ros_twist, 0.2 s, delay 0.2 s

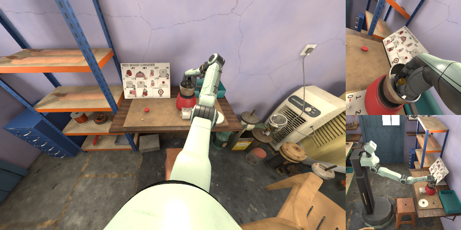R 846 -112 201, 9 10 -99, 67 73 14, 19, tips 20 37 149, 31 74 151, 8 75 151, -14 48 80. Base. Head 0 46. Camera 111 0 665, 69 0 -72, 0 -100 0

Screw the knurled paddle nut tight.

twist: {linear: {x: 0.000, y: 0.003, z: 0.000}, angular: {x: 0.00, y: 0.00, z: -1.03}}
gripper: {position: 0.002}
thumb: {thumb_x: 0.005, thumb_y: 0.025, thumb_z: -0.011}
index: {index_x: 0.000, index_y: -0.011, index_z: -0.008}
middle: {middle_x: -0.005, middle_y: -0.014, middle_z: -0.011}
ring: {ring_x: 0.000, ring_y: -0.001, ring_z: -0.017}
cmd_vel: {linear: {x: 0.000, y: 0.000}, angular: {z: 0.00}}
head: {pan: 0.00, tilt: 0.00}
